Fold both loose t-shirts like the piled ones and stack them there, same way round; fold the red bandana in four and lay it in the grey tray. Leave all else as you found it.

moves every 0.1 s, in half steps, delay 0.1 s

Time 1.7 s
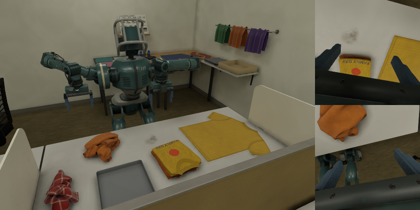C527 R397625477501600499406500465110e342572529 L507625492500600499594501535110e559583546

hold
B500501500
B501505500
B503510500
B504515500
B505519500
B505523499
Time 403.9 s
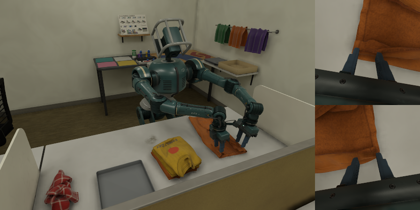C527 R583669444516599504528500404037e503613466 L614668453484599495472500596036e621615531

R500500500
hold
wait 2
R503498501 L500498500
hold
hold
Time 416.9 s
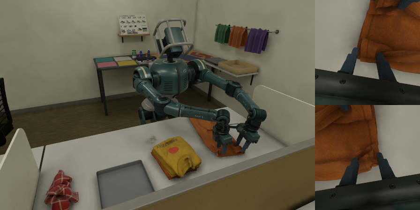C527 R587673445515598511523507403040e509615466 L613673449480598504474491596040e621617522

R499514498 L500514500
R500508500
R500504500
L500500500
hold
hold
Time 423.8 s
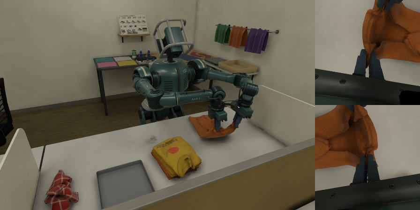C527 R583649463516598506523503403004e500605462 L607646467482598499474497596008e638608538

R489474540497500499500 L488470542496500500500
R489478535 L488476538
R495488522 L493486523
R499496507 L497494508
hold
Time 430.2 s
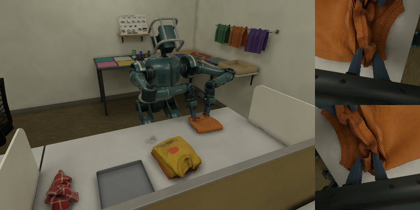C527 R565672527523596484522479405022e490612496 L588672537488596475474522594022e643621609

R496502519518500505500 L496502519519500504500
R493502523517500503500 L495502522515500504500
R493504523515500504500 L493502523513500505500
R492504526511500504500 L492502526512500503500
R492502527510500502500 L492502527510500502500
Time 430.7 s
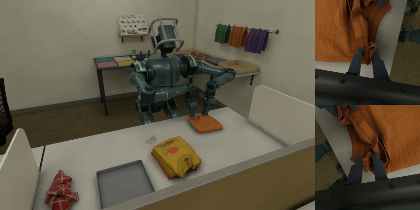C527 R564672532519598498523494403022e488615496 L587672542484598489474507596022e643621606

R492502527508500503500 L492502527507500501500
R492502526505500502500 L494504527505500502500
R492502526 L494502527
R494500525 L494500525
R495496522 L494494520
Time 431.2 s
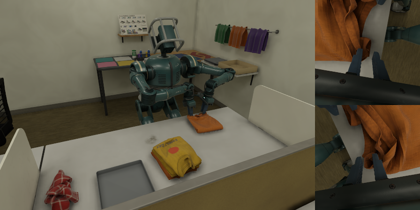C527 R561673540517599504523500403022e489617496 L585673550482598495474501597022e643621609

R497488517500500500504 L494488516502500499504
R499472507 L497472508
R501454497500500500506 L501454497500500500504
R504440485 L504440485
R508434473500500500504e494458496 L508434473500500500504e499472474
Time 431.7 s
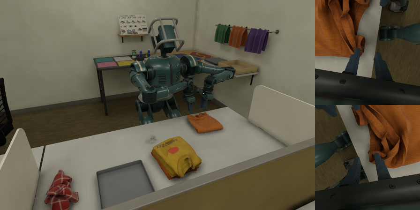C527 R561665542517598503523499403030e491614496 L584666552483598495474500596030e644618610

R512430458 L513430459e497468464
R514434452 L514434452
R509460470 L508460468
R504486489 L503486488
hold
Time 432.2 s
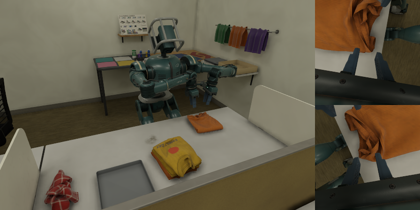C527 R563651533517598504523500403034e489605495 L586651543483598495474500597034e643612602

hold
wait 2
R519512483501496502486 L522500486499498503514
R537526466501494502475 L546498471498496505500
R549544457 L560500458500496504500
R550556454500498500477 L560504452
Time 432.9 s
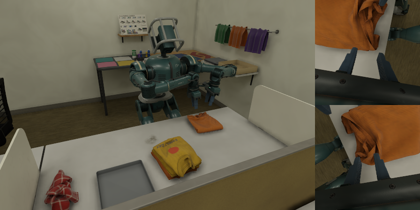C527 R567653530516599504525500403023e491607496 L591651540481598494472500596048e643612604

R538564461 L557506446
R525562472 L552506444
R512552488499500498500 L544504446
R505538502e501512502 L533506450
R498522514 L522506462
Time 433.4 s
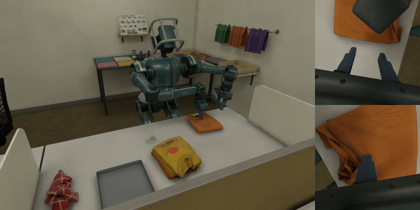C527 R576668521516599505526500404000e495615498 L605652528480598495472499596048e642613598

R495510522 L515504474
R491506528 L508502488
R491502530
R491502530
R491504530
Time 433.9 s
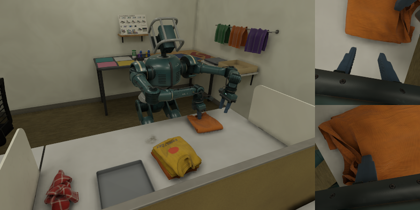C527 R574672527516599504526500404000e495616498 L609653520480598494472500596048e640613594

R491504528
R491504528
R491504530
R491504530
R491504530
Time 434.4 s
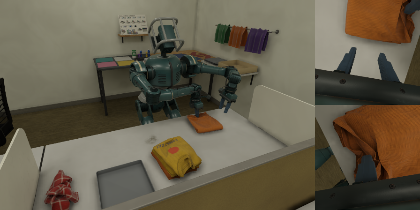C527 R572673535516599504526500403000e496617499 L609653520480598494472500596048e641613594

R491504528
R492502527
R492502527
R491500530
R491496528
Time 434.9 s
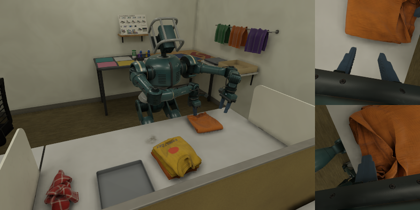C527 R570674543516599504526500404000e498618500 L609653520480598494472500596048e641613594

R492480521
R493460510500500500515
R492440488e489460490
R492428466500500500530
R493428440
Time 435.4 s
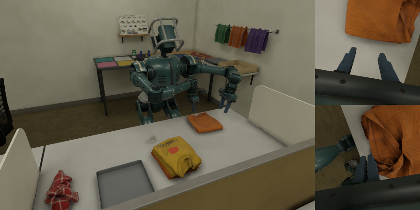C527 R568666546516599504526500403008e498614499 L609653520480598494472500596048e641613594

R494440428
R497464449
R500488480
R501500497
hold
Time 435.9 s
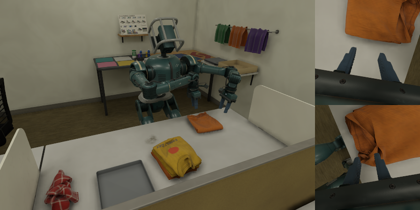C527 R566654534516599505526500404030e491607496 L609653520480598494472500596048e641613594

hold
hold
hold
R501502502
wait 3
R501500487503500501500 L497500493
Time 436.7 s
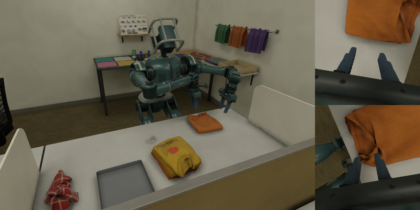C527 R567654534516599504526500404030e492608496 L609653520480598494472500596048e641613594

R503500472504500500505 L494502485503500501500
R503500457505502502500 L493504479506500499500
R504500450507502501508 L491504475506500499500
R505502447507500501500 L489506474506500499500
R503504448507500501503 L487508475507500501500
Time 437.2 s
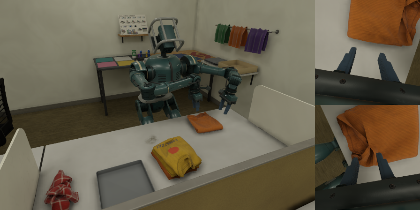C527 R567654527515599507526503403038e489609495 L608653517480598497472497596048e638613589

R504504450505502502500 L488510477507500501500
R505504452505502502504 L488512477506500499500
R506504454507500501500 L488512477506500499500
R504504455507500501500 L487514480506500499500
R505506456505502502500 L486514482506500499500
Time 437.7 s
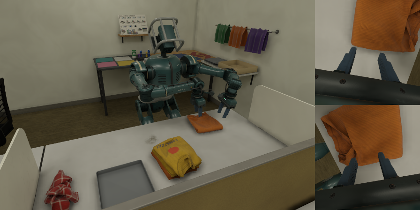C527 R568655512514598514525511404045e487611495 L604656510480598504472490595048e634614580

R505508458505502502500 L486516482506500499500
R504514461 L486518482
R504522461500500500503 L486522482
R505532463e501508502 L484524483
R506538464e503510503 L484526483
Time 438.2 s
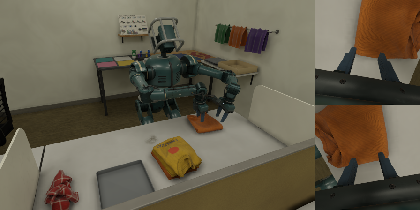C527 R569658501513597518524515404048e488613495 L600661505480598508472486595048e629615573

R505534472e503512503 L485524487
R502528479 L490518491
R501516488 L494510496
hold
hold
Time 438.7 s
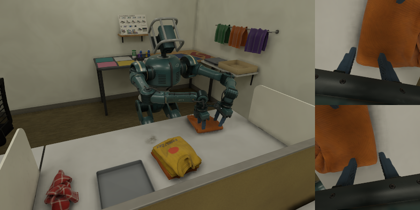C527 R570666495513598518524514404048e489616496 L597666502480598508472487595048e627618570

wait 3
R499498498
hold
R500498500
hold
hold
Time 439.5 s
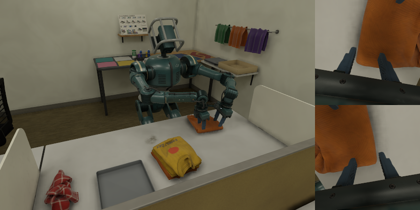C527 R570666494513598518524514404048e489615496 L597666502480598508472487595048e627618570

R501506502 L500506500
R503514501 L503512501
R503522503 L503520501501502502500
R504526505 L503524501
R504528505 L500526500
R504526505 L501526502
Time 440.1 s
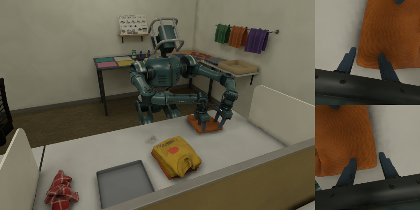C527 R571670495513598518524514404048e490618496 L597670502479597508473486595048e627619571

R503522503 L501520502
R503516501500498500500 L501514502
R501508502 L500508500
hold
hold
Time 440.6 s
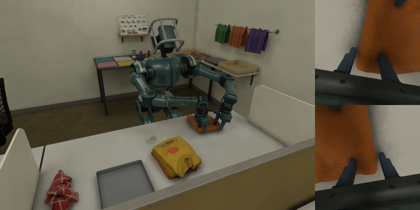C527 R572675496513598518525514404048e491620497 L598675503479597508473486595048e627622571

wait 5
R500502500 L500502500
R500506500 L500504500
R500508500 L498506501
R503506501 L498506501
R503506501 L498506501
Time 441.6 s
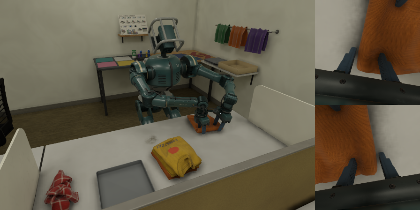C527 R572676496513598518525514404048e490621497 L598675503479597508473486595048e626622571

R501508502 L500506500
R501508502 L500506500
hold
R501504502 L498504501
hold
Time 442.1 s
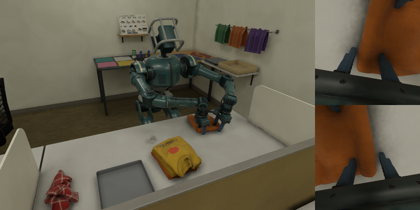C527 R572677496513598518525514404048e491621497 L597676503479597508473486595048e626622571

R501506502 L500506500
L500506500
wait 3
R501508502502500499495 L498506501500500500495
R500506504 L499506503503500501500
R500506504503500501494 L498506505503500501494
R498506505504500500500 L498506505503500501500
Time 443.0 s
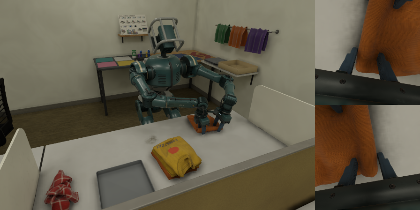C527 R572677497513597518525515404039e491622497 L597677503479597510473485595039e626622571

R498506505504500500492 L498506505504500500492
R499508507505500502500 L498506505505500502500
R500506504505500502496 L498506505505500502495
R498506505505500502500 L498506505505500502500
R498506505505500502493 L498506505507500501494
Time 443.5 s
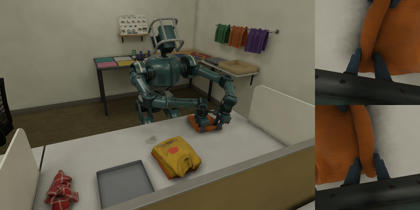C527 R572677498512597523525520405027e491622498 L597676505478597514473481594027e626623570

R499508507508500503500 L499506507507500501500
R498508505508500503495 L501506506507500501494
R498506505505500502500 L499506507507500501500
R498506505503500501493 L498506505505500502493
R499504507 L499504507
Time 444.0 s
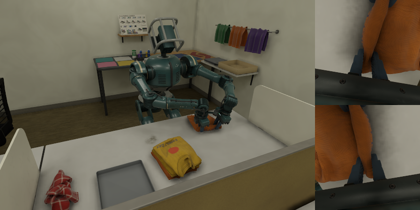C527 R571677500511595528525525406015e492623498 L596676506477595519473475593015e624623569

R496506506501500502495 L499504507500500500494
R496506506 L499506507
R496506506500500500494 L499506507502498499495
R498506505500500500494 L501506506502498499495
R497508503 L501506506500500500495
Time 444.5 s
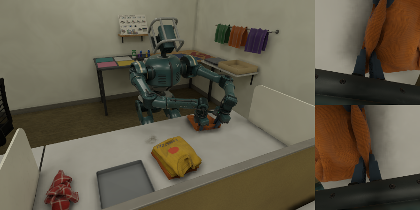C527 R571676501511595529525525406008e491623498 L596676507476595520473474593009e625622570

L500506504500500500495
hold
L500508500
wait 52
R499506503 L501506502
R496498506 L500498504500502500500
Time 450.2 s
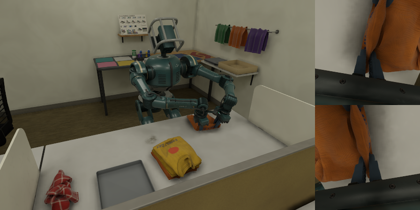C527 R571676501511595529524526406008e491623498 L596676508476595519473474593008e626622570

R496486511 L498486510
R496472515498500501500 L497472517
R495460518 L497460519499502498500
R495454518 L497456519
R494454516498500501500 L497454517
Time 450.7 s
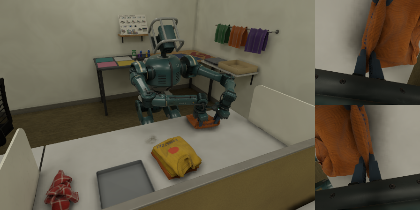C527 R570670505510595528524525406008e490621497 L595669511477596519474475593008e628620572

R497454517496500500500 L497456517497502499500
R497454517496500500500 L496456515495502498500
R496456515493500499500 L496454515493500499500
R496456515492500497500e493466494 L496454515493500499500
R494454516492500497500e496466495 L496454515493500499500
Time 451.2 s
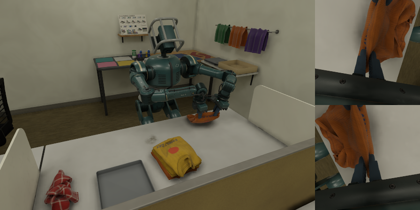C527 R569657509511597523524520405008e489615496 L594657515479597515474480595008e631615576

R495454513493500499500 L496454515493500499500
R497454512491500500500 L497452512490500498500
R498454510490500498500 L499454507490500498500
R500452504492500497500 L499454503492500497500
R499452498492498497500 L500452500492498497500
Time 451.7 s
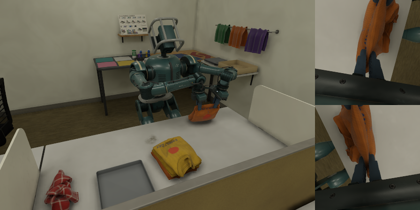C527 R568646512513598516525513404008e488607495 L593646518480598508474487596008e634610580

R498452496490496498500 L499450498490496498500e503464507
R498450495490496498500 L497450497490496498500e504456509
R497450493490496498500 L493450494490496498500e499458503
R496450491490496498500 L492450492492496497500
R493450490490496498500 L492450492490496498500
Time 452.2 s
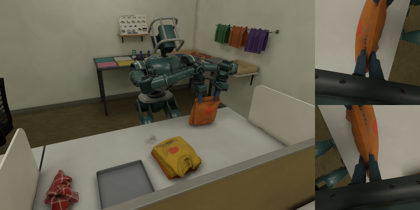C527 R567632511515599508528503404008e488599496 L592631518483599498471497596008e635601582

R492450488490496498500 L491452491490496498500
R492456486490496498500 L490456491490496498500
R491458484492494497500 L489458490492496497500
R488462483492494497500 L487460490492494497500
R487464480492492497500 L485464487492492497500
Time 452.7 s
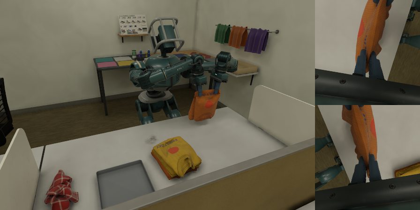C527 R565620508517599501532496405008e487592496 L590620516485598490468504595008e633595580

R485466476492492497500 L481466482492492497500
R482466473494492496500 L479468477492492497500
R477468469495492498500e473480499 L475468474492492497500
R476470465495492498500 L473470473492492497500
R475472463492492497500e467478499 L469472470492492497500
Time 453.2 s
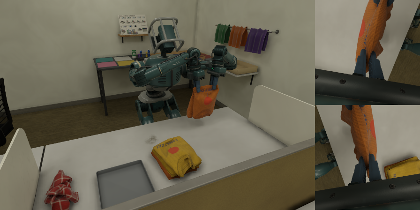C527 R560610500520598496539488408008e482588496 L584610510489598482461512591007e629590576

R472474462492492497500e463474501 L468476468495492498500
R476480467495494498500e472480501 L474480472495494498500
R482486475497496499500 L481486478495496498500
R492492486497498499500 L490494487
L496498495
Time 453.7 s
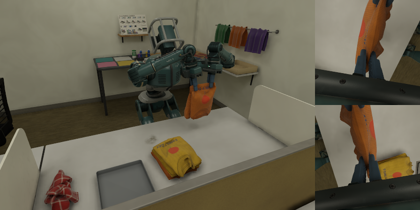C527 R554605492522597493543483411008e474583496 L577605503492597477456517588007e622585570

hold
hold
L501500502500498500500
hold
hold
